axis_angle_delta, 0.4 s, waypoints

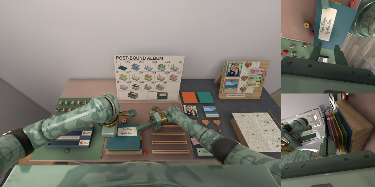R 310 12 878, -38 93 -4, -1 -5 -100, 2. L 278 112 949, 0 1 -100, -100 0 0, 37. Base. Head 0 54. Camera 107 0 1472, 58 0 -81, 0 -100 0

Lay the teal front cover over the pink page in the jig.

right position: -0.1 0.1 0.0; gripper: 1.4
left position: 1.3 -0.2 -0.6; rotation: 0.01 0.00 1.00 6.5
head: 0.1 -0.1
